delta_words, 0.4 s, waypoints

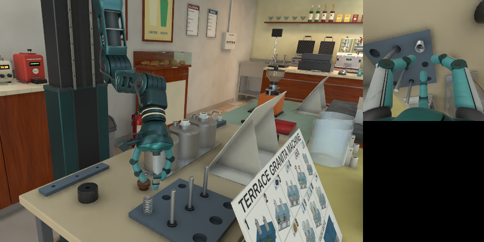R -56 349 606, 0 100 1, -24 -1 97, 38, tips 0 -27 152, 24 14 152, -23 14 152. Base. Camera 1246, 1 29 96, 100 -5 0

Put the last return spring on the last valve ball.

R left 12 down 16 near 24 tipnear 1 cw 1 close 1t500501500i500500500m500500500 B500500500
